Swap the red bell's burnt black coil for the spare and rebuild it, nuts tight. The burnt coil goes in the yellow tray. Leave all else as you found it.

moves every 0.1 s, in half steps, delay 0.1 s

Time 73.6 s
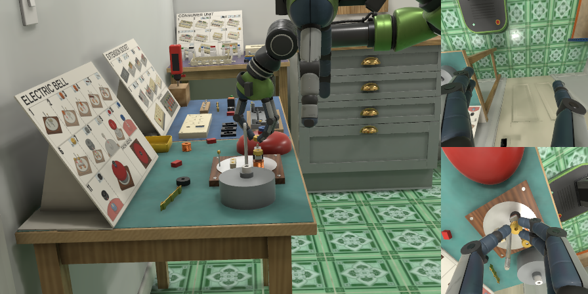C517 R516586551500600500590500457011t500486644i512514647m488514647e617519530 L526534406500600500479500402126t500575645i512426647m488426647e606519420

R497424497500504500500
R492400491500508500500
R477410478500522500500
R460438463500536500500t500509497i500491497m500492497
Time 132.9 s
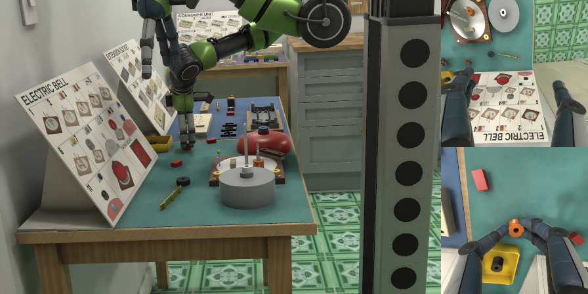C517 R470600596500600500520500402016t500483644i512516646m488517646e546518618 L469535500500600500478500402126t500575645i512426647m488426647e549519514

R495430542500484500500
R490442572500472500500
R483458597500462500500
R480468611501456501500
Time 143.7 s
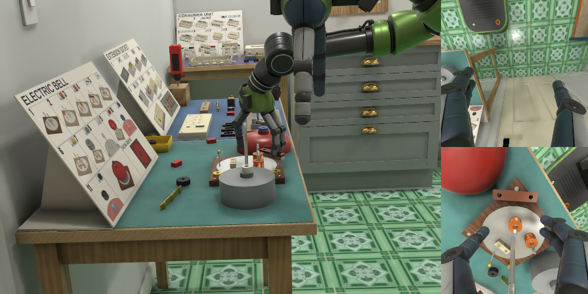C517 R517593552500600500578500438085t500448645i512550646m488550647e616519533 L525534410500600500478500402126t500575645i512426647m488426647e605519423

R554512556
R552526553499504499500
R538522541
R522514524
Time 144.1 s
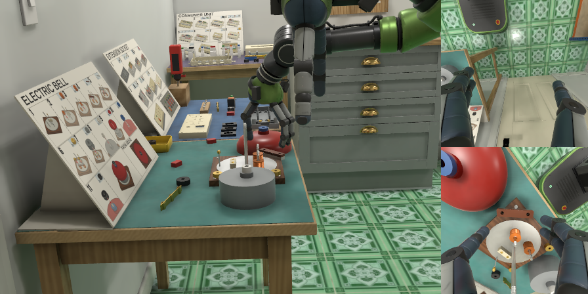C517 R524591559500600499577499437085t500448645i512550646m488550647e621519532 L525534410500600500478500402126t500575645i512426647m488426647e605519423

hold
R504502502501500499500
hold
hold
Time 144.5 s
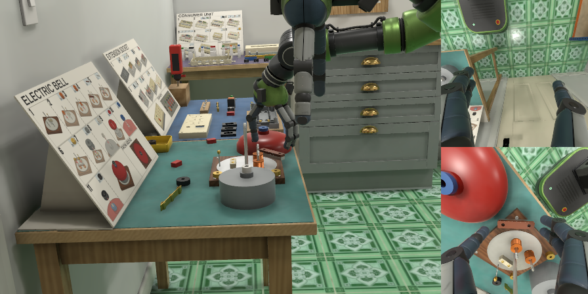C517 R526593562500600499577499436085t500448645i512550646m488550647e622519531 L525534410500600500478500402126t500575645i512426647m488426647e605519423

R503498500
hold
hold
R503512500500502500500t500503500i500498500m500498500
R503526500t500507500i500495500m500496500
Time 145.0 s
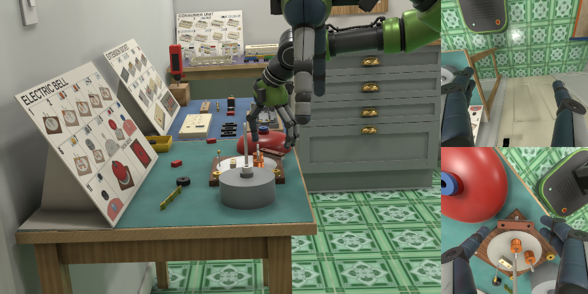C517 R527593562501600499577499436085t500448645i512550646m488550647e622519531 L525534410500600500478500402126t500575645i512426647m488426647e605519423

R503536500t500501500i500499500m500499500
R503536500
R503524500
R503512500500500500500
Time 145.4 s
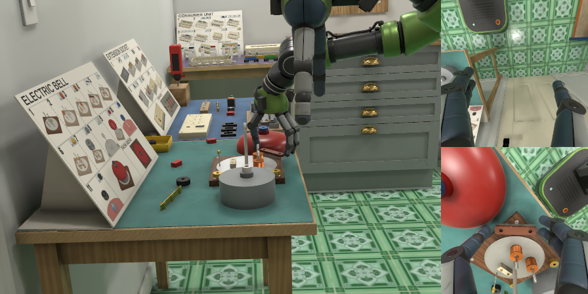C517 R527599562501600499576499435081t500450645i512549646m488549647e621519532 L525534410500600500478500402126t500575645i512426647m488426647e605519423

hold
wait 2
Rt500506500i500495500m500492500
Rm500490500
Ri500495500m500495500
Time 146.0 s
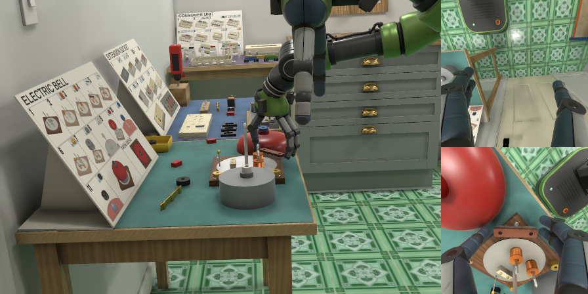C517 R527600562501600499576498435081t500450645i512549646m488548647e620519532 L525534410500600500478500402126t500575645i512426647m488426647e605519423

Rt500505500i500495500m500501500
Rt500501500i500495500m500502500
Ri500499500m500499500
Rt500506500i500497500m500494500
Rt500512499i500493500m500489499
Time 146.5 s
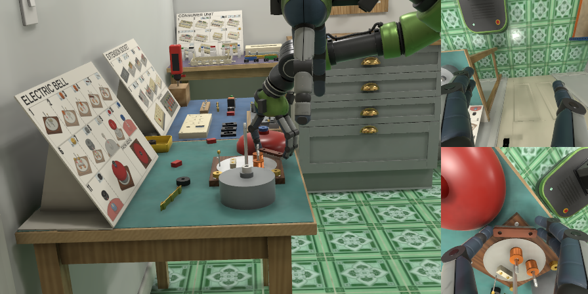C517 R527600562501600499576498435071t500455645i512542646m488545647e620519532 L525534410500600500478500402126t500575645i512426647m488426647e605519423

Rt500516498i500490499m500487499
Rt500513498
R501490499t500515498i500492499m500482498
R501474499t500512499i500496500m500484499
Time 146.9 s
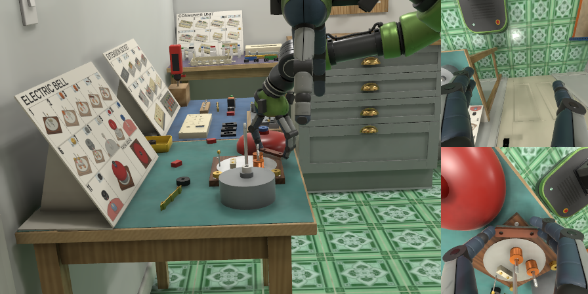C517 R527600562501600499576498435062t500460645i512533646m488545647e620519532 L525534410500600500478500402126t500575645i512426647m488426647e605519423

R497458494500506500500t500508500i500500501m500486499
R493448487500518500500t500505500i500504500m500488499
R490452477500530500500t500503500i500505500m500489499
R486460470500540500500t500503500i500505500m500490499
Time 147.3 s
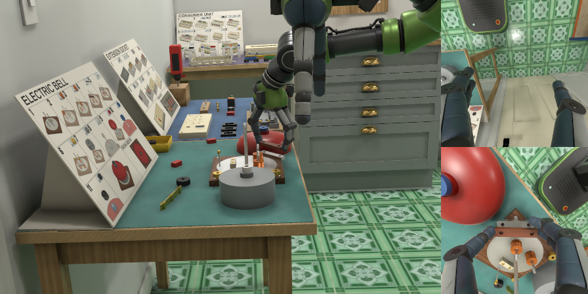C517 R526594561501600499574499433061t500460645i512531646m488545647e621519532 L525534410500600500478500402126t500575645i512426647m488426647e605519423

R483468464500546500500t500503500m500491500
R483474464500548500500t500507499i500500501m500488499
R483476464500548500500t500511499i500497500m500486499
R484478465500546500500t500514498i500494499m500484498
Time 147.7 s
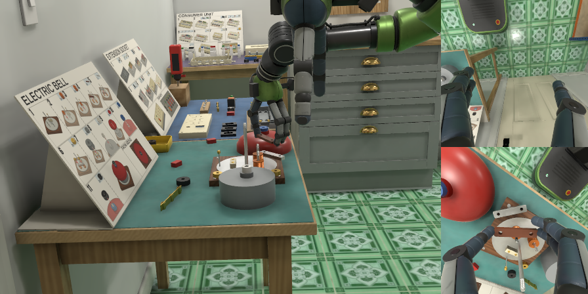C517 R523588555501600499554499416064t500459645i512535646m488544647e618519533 L525534410500600500478500402126t500575645i512426647m488426647e605519423

R483476464500546500500t500512499i500495499m500484499
R483476464500548500500t500510499i500498500m500486499
R483480464500548500500t500507500i500502501m500488500
R483488464499548499500t500504500i500504501m500489500
